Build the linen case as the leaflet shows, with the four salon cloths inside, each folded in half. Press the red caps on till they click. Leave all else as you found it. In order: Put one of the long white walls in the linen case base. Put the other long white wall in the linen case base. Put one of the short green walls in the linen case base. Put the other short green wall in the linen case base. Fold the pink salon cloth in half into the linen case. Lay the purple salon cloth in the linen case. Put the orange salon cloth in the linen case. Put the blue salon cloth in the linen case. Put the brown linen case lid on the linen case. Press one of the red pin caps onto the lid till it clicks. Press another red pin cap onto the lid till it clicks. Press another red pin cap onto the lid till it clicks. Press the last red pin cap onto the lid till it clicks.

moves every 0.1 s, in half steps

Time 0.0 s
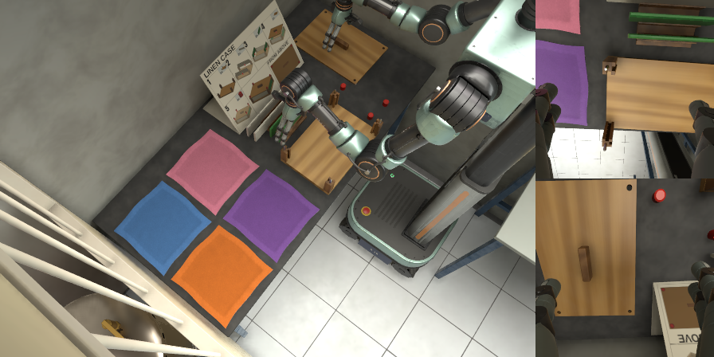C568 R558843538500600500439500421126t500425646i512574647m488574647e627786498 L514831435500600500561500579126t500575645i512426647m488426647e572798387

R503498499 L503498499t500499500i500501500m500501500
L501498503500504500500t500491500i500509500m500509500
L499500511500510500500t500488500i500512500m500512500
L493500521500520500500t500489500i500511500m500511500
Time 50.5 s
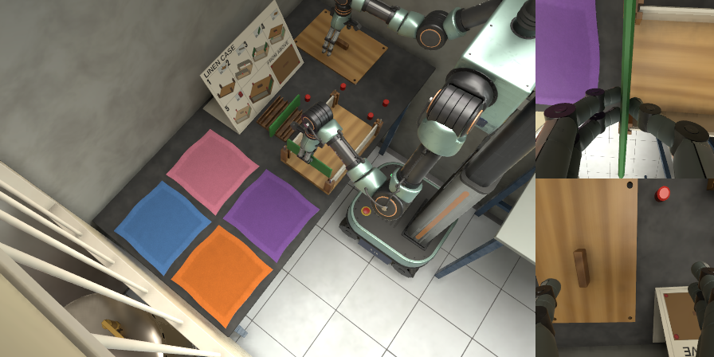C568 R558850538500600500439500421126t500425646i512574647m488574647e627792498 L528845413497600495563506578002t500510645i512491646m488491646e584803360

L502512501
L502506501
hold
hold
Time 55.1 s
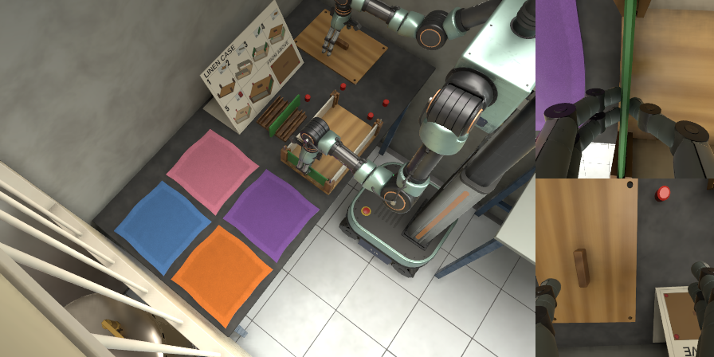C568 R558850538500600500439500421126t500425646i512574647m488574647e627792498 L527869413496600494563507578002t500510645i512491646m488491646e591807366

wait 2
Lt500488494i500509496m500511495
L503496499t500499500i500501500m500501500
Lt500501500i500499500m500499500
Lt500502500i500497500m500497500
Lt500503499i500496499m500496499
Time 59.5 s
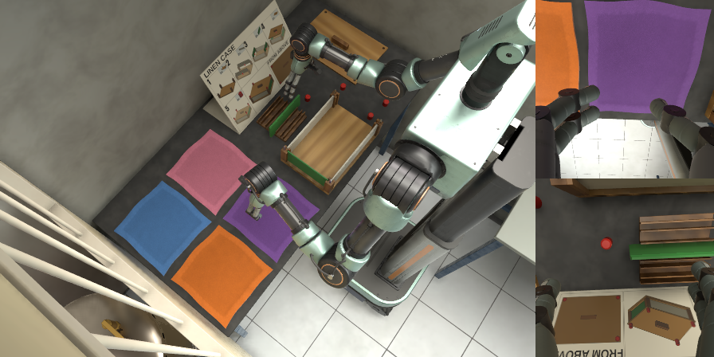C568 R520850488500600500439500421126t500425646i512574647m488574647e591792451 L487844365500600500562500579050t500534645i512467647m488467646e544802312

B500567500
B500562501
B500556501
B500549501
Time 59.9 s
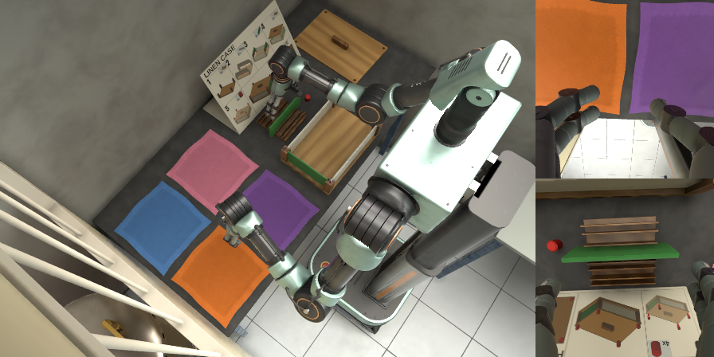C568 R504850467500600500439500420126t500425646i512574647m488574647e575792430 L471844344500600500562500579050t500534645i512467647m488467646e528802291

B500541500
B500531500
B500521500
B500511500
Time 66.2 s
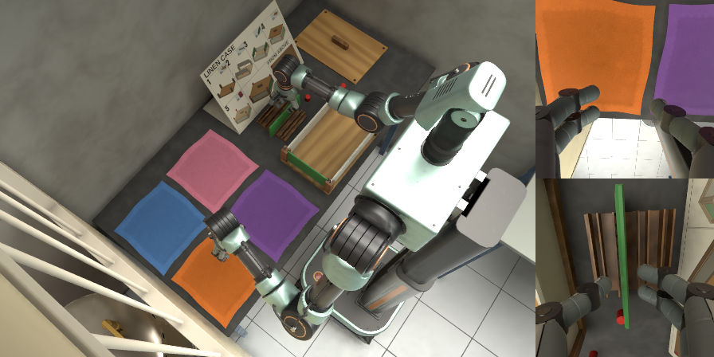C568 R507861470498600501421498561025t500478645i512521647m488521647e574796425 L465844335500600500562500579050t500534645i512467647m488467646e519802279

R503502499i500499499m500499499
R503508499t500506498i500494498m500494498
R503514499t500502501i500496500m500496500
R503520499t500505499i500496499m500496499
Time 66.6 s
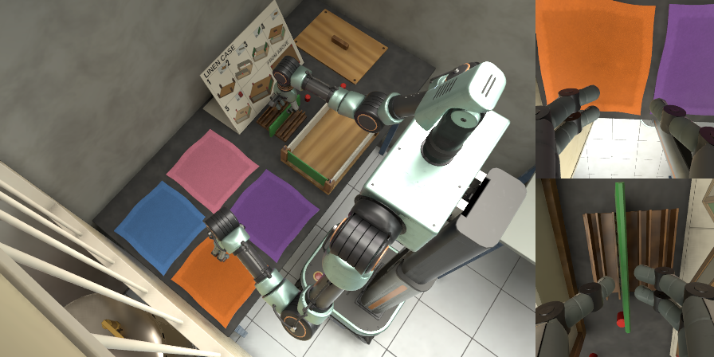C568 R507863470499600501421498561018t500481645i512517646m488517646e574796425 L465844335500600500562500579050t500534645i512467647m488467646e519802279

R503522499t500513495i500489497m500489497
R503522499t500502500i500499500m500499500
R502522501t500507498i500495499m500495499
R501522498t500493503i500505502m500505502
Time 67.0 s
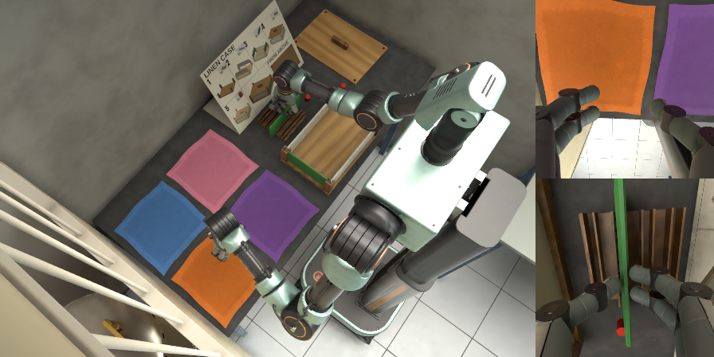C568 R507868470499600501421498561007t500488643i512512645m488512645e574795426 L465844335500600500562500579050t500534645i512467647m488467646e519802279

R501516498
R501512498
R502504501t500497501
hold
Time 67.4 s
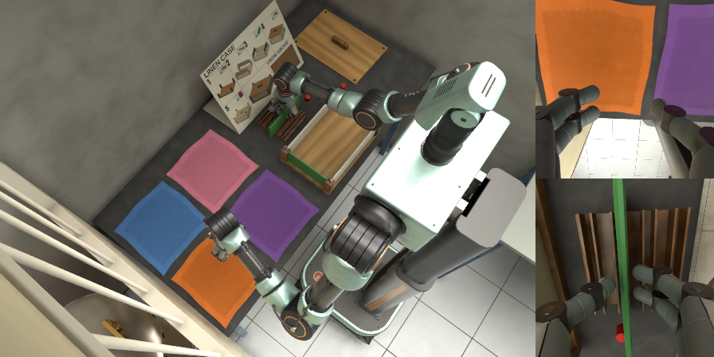C568 R507871470499600501421498561017t500482645i512516646m488516646e573795427 L465844335500600500562500579050t500534645i512467647m488467646e519802279

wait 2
Rt500504500i500496500m500496500
hold
Rt500504500i500496500m500496500
Rt500504500i500496500m500496500
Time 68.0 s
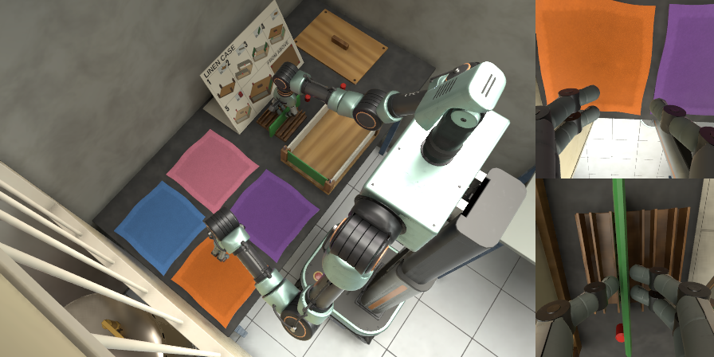C568 R507871470499600501421498561009t500486645i512513646m488513646e573795427 L465844335500600500562500579050t500534645i512467647m488467646e519802279

Rt500504500i500496500m500496500
Rt500504500i500496500m500496500
Rt500499500i500495500m500495500
R503500499t500509496i500494497m500494497
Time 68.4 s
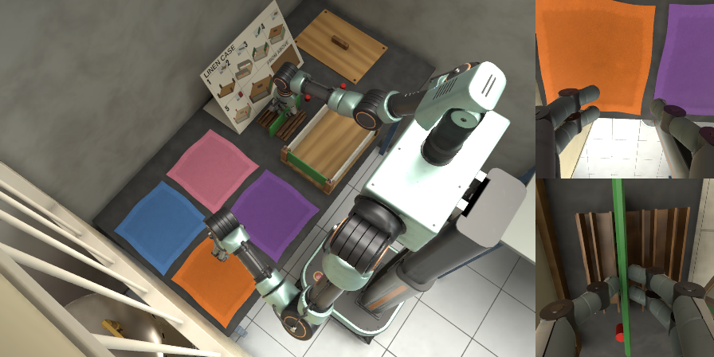C568 R507871470499600501421498561005t500487646i512509647m488509647e573795427 L465844335500600500562500579050t500534645i512467647m488467646e519801279

Rt500518491i500487494m500487494
Rt500527485i500483491m500483491
Rt500525486i500483491m500483491
Ri500482491m500482491
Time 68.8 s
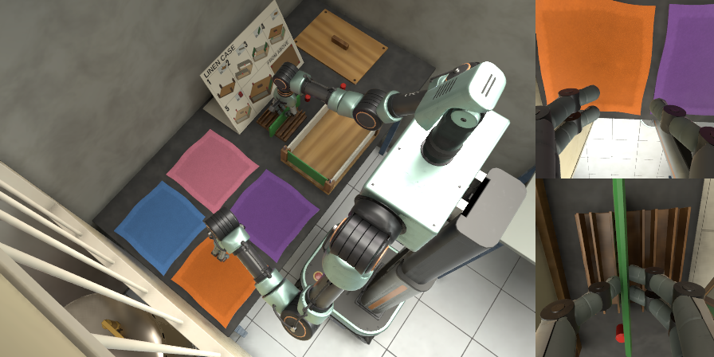C568 R507871470499600501421498561002t500490645i512509646m488509646e573795427 L465844335500600500562500579050t500534645i512467647m488467646e519802279

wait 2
R503492499
R503488499
R502480501
R502476501
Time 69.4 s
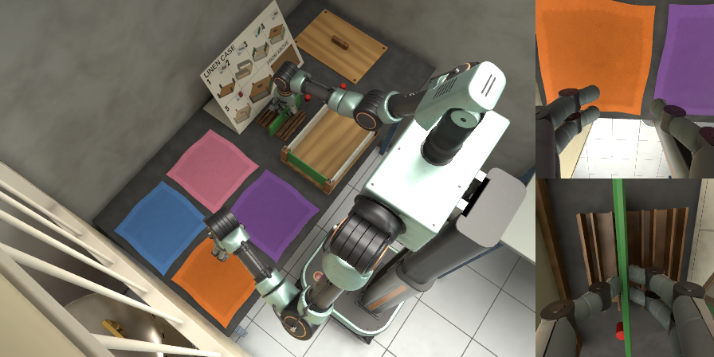C568 R507869470499600501421498561002t500490645i512509646m488509646e574795426 L465844335500600500562500579050t500534645i512467647m488467646e519802279

R500470500
R503466499
R503458499501500503500
R503454499
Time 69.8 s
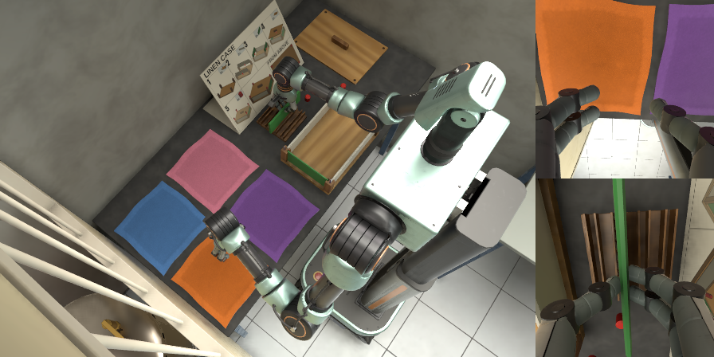C568 R507863470498600502421497561002t500490645i512509646m488509646e574796425 L464844335500600500562500579050t500534645i512467647m488467646e519801279

R503452499501500503500
R502450501504500502500
R503452499504500502500
R504452500501502503500
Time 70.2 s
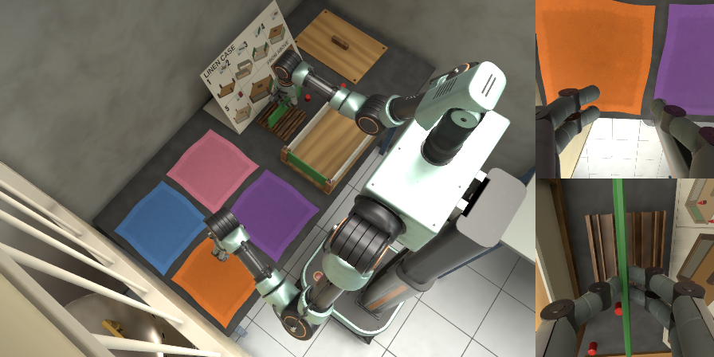C568 R507853470496600503421495561002t500490645i512509646m488509646e575797423 L465844335500600500562501579050t500534645i512467647m488467646e519801279

R521452499501512503500
R538454500502522501500
R550460499500528500500
R553468498500530500500
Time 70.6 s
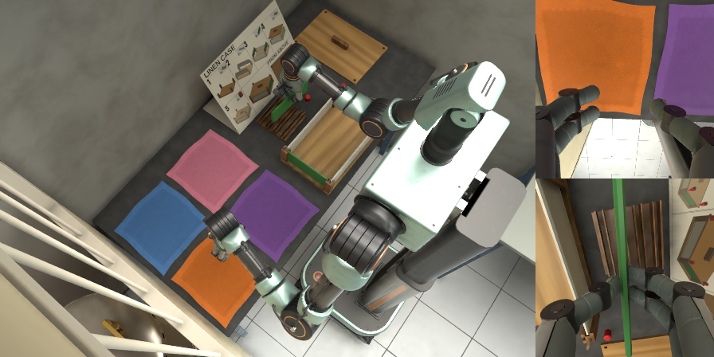C568 R511845470495600505427493569002t500490645i512509646m488509646e579800422 L464844335500600500562500579050t500534645i512467647m488467646e519802279

R552480500498534499500
R547492500498534499500
R545498501500536500500
R545500501500536500500
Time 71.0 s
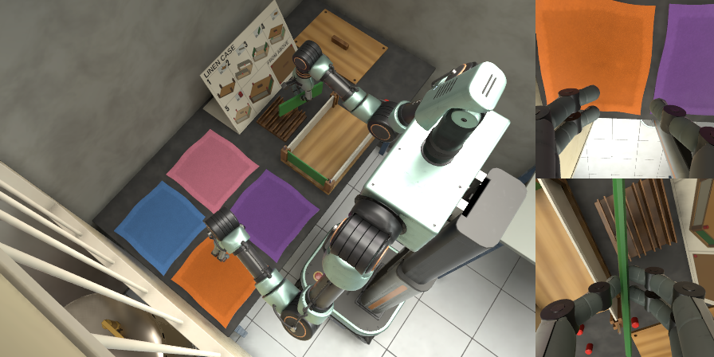C568 R521841470496600505445494584002t500490645i512509646m488509646e586803421 L465844335500600500562500579050t500534645i512467647m488467646e519802279

R546498502500536500500
R546498499500534500500
R546498499500534500500
R545498501499536497500
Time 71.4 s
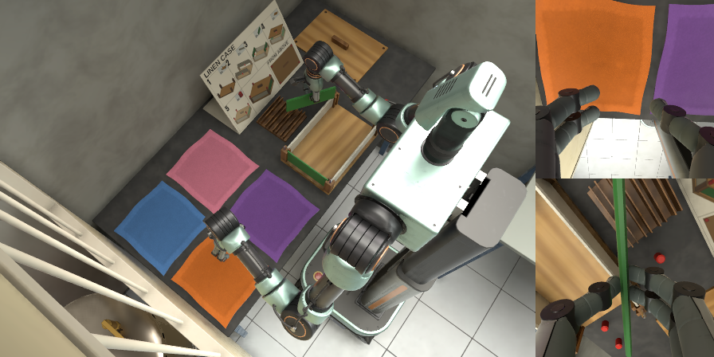C568 R530842470497600506468494595002t500490645i512509646m488509646e594806421 L465844335500600500562500579050t500534645i512467647m488467646e519802279

R545498501499536497500
R545498501500536500500
R545500501500534500500
R545498501500534500500
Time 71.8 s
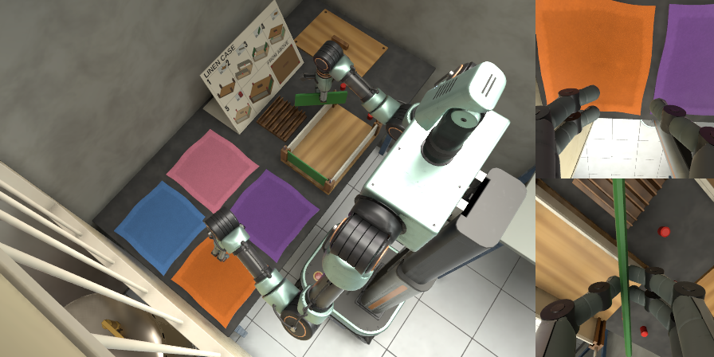C568 R539842471500600506494494600002t500490645i512509646m488509646e601808422 L464844335500600500562500579050t500534645i512467647m488467646e519802280

R543498500500534500500
R546498499500536500500
R545498501500534500500
R545498501500536500500
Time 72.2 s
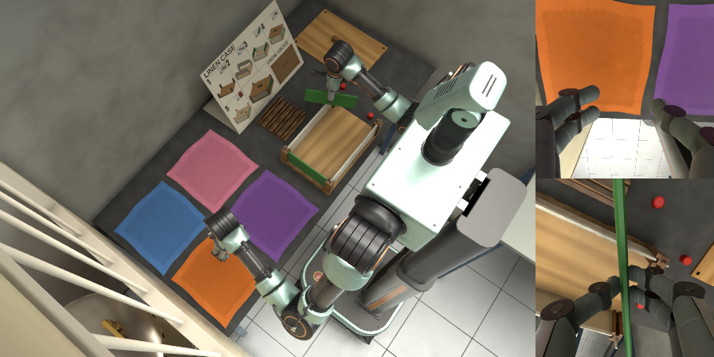C568 R549842471501600506521494598002t500490645i512509646m488509646e610809424 L465844335500600500562500579050t500534645i512467647m488467646e519802280

R545498501500536500500
R546498499500536500500
R546500499500534500500
R543498500500534500500
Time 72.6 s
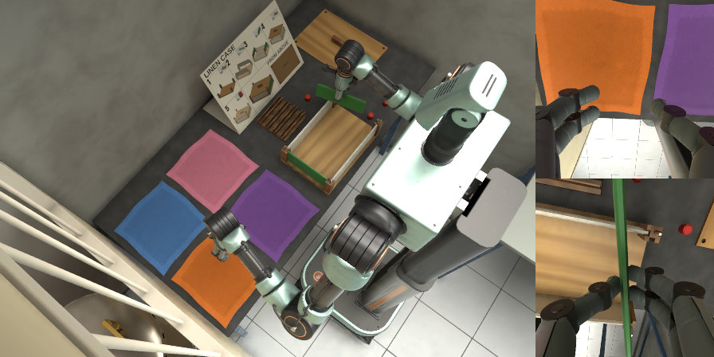C568 R557841471503600506543494590002t500490645i512509646m488509646e620808426 L465844335500600500562500579050t500534645i512467647m488467646e519802280

R545498501500534500500
R546498499500532500500
R547500500500520500500
R546502499
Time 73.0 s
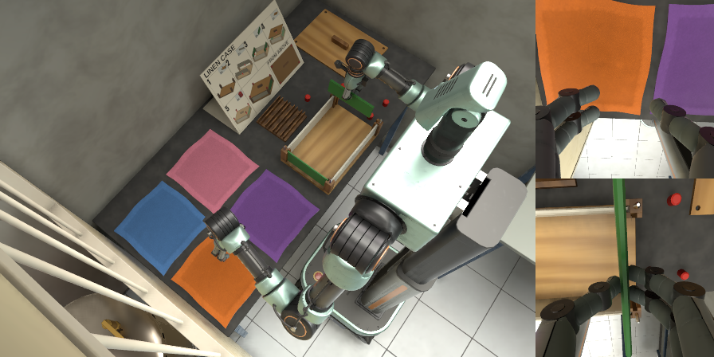C568 R567842471504600505563494578002t500490645i512509646m488509646e631805430 L465844335500600500562500579050t500534645i512467647m488467646e519802280

R543504500
R539508498
R525516499
R510522498
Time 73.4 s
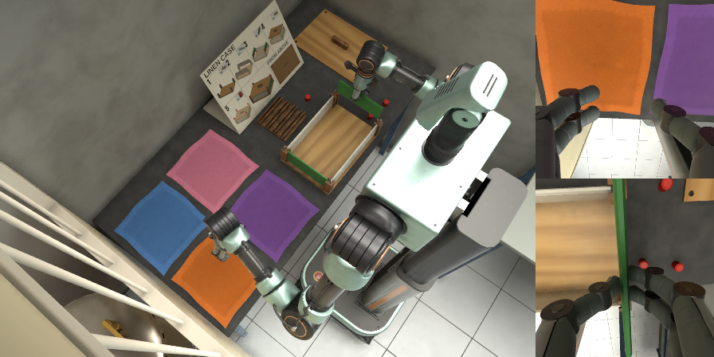C568 R574844471504600505563494578002t500490645i512509646m488509646e642801433 L465843336500600500562501579050t500534645i512467647m488467646e519802280

R501520498
R498514499
R501506498
R503500499
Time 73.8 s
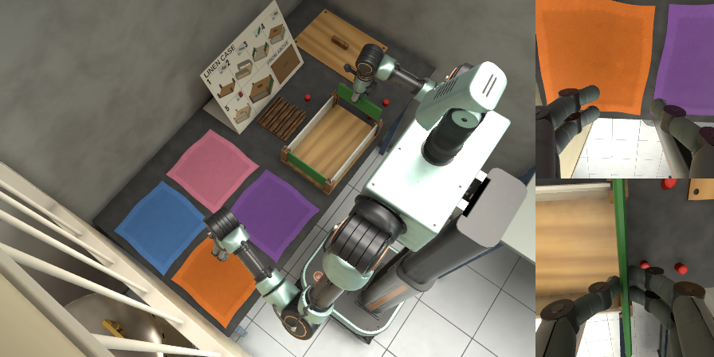C568 R574847471504600505563494578002t500490645i512509646m488509646e641802431 L464844336500600500562501579050t500534645i512467647m488467646e519802280

hold
hold
R501500498
hold
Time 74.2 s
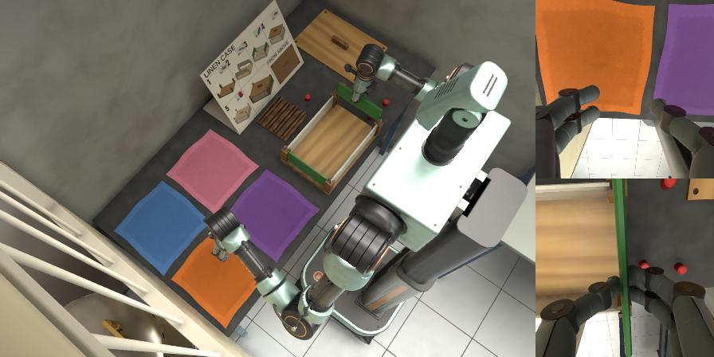C568 R574847471504600505563494578002t500490645i512509646m488509646e641802432 L465844336500600500562501579050t500534645i512467647m488467646e519802280

R500502500503500499500
R500504500
R500504500503498499500
R500504500503498499500
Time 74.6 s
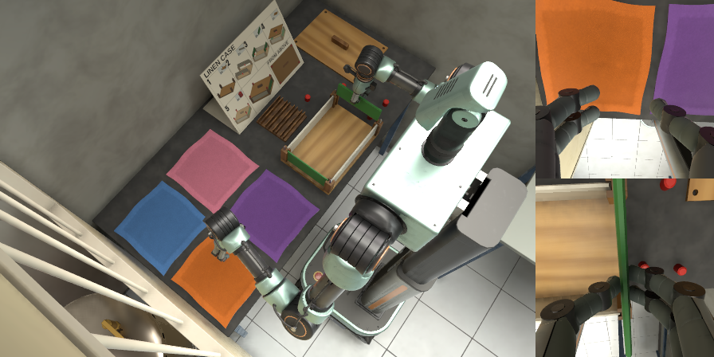C568 R574848471505600506562492578002t500490645i512509646m488509646e640803430 L465844335500600500562501579050t500534645i512467647m488467646e519802280

R500504500
R501504498
R501504498
R503506499
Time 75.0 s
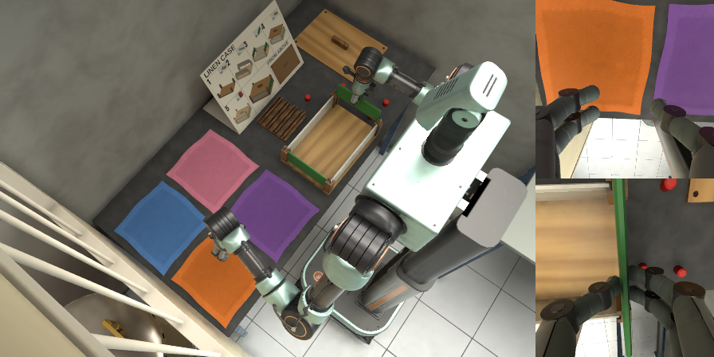C568 R574850472505600507562491578002t500490645i512509646m488509646e640804429 L465844335500600500562501579050t500534645i512467647m488467646e519802280

R503508499
R503508499
R501508498
R501510498
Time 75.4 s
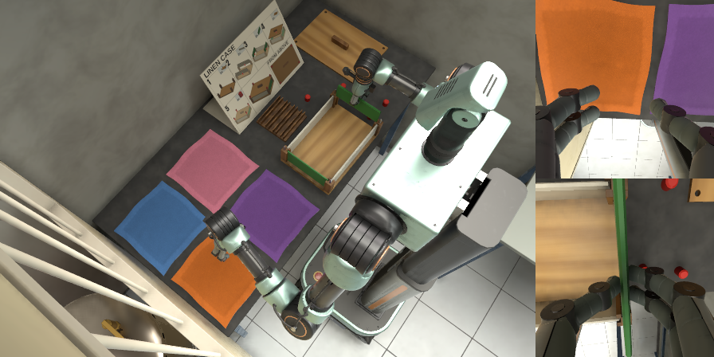C568 R574852472505600507562491578002t500490645i512509646m488509646e639804428 L465844335500600500562501579050t500534645i512467647m488467646e519802280

R501510498
R501508498
R503506499
R503504499
